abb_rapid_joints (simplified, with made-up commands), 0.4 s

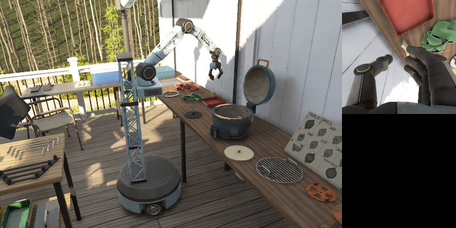R joints -17 45 10 85 1 40 -136, 801 351 255, 13 19 -97, -92 38 -5, 32, tips 0 -29 176, 30 27 178, 0 27 178, -30 27 178. Torso joints 614. Base. Camera -114 -1984 894, 17 91 -38, 98 -20 -5
MoveAbsJ [-16.6,44.7,9.6,84.6,0.9,40.0,-135.6], v10, fine, tool0;
g_MoveTo 32.2;
Set_thumb [0.0,-28.8,176.1];
Set_index [30.3,26.7,178.1];
Set_middle [0.0,26.7,178.2];
Set_ring [-30.3,26.5,178.3];
Set_torso [613.7];
Set_base [0.0,0.0,0.0];

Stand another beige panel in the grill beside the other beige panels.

MoveAbsJ [-21.0,57.7,12.0,64.7,-5.2,59.4,-144.0], v200, fine, tool0;
g_MoveTo 32.5;
Set_thumb [0.0,-29.0,176.0];
Set_index [30.3,26.8,178.1];
Set_middle [0.0,26.4,178.2];
Set_ring [-30.3,26.0,178.4];
Set_base [0.1,0.0,0.0];
